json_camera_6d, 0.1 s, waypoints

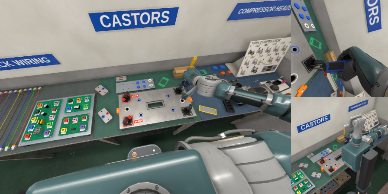R 283 -110 640, 37 6 93, -49 -83 25, 34, tips 1 20 123, 21 67 125, 4 72 126, -12 78 122, -27 84 109. Base. Head -10 60. Camera 717, 0 -49 -87
{"arm": {"position": [0.283, -0.110, 0.640], "rotation": [-0.787, 0.551, 0.278, -0.493, -0.832, 0.254], "gripper": 0.034, "thumb": [0.001, 0.020, 0.123], "index": [0.021, 0.067, 0.125], "middle": [0.004, 0.072, 0.126], "ring": [-0.012, 0.078, 0.122], "little": [-0.027, 0.084, 0.109]}, "base": [0.000, 0.000, 0.000], "head": [-0.175, 1.046]}

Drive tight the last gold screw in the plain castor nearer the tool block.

{"arm": {"position": [0.283, -0.113, 0.636], "rotation": [-0.763, 0.593, 0.256, -0.551, -0.804, 0.222], "gripper": 0.019, "thumb": [0.012, 0.063, 0.107], "index": [0.020, 0.047, 0.117], "middle": [0.004, 0.059, 0.122], "ring": [-0.012, 0.073, 0.120], "little": [-0.027, 0.081, 0.109]}, "base": [0.000, 0.000, 0.001], "head": [-0.173, 1.045]}
